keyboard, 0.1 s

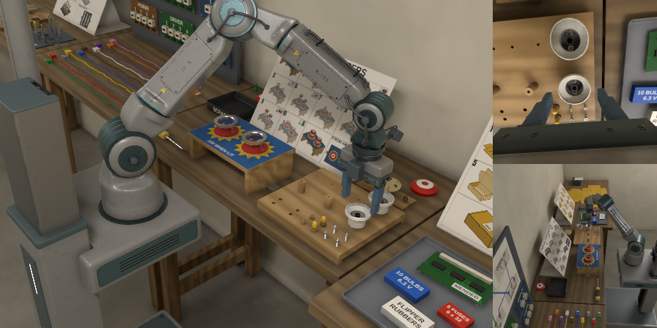R 267 747 1045, 0 100 0, 65 0 -76, 72. Base. Camera 821, 1 53 85, 100 -1 0

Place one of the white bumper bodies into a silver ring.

> f1 s1
